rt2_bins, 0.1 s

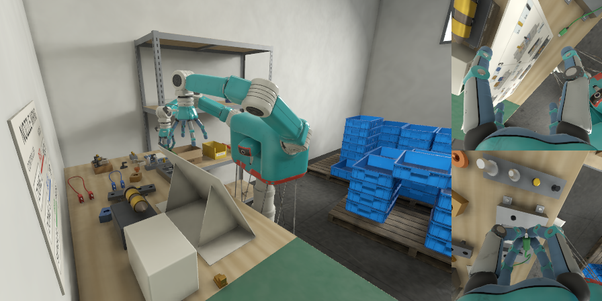R 467 -339 133, 0 0 -100, -95 32 0, 12, tips 0 -11 120, 10 0 120, 0 14 122, -15 0 122. L 466 129 301, 0 0 -100, 0 -100 0, 126, tips 0 73 123, 73 0 123, 0 -73 123, -73 0 123. Base. Camera 680 921 510, -41 -86 -30, -90 43 -1

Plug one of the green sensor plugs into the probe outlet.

0 131 140 126 128 128 144 255 128 128 128 128 128 128 128 128 128 128 128 128 128 128 128 128 128 128 0 128 128 128 128 128 128 128 128 128 128 128 128 128 128 128
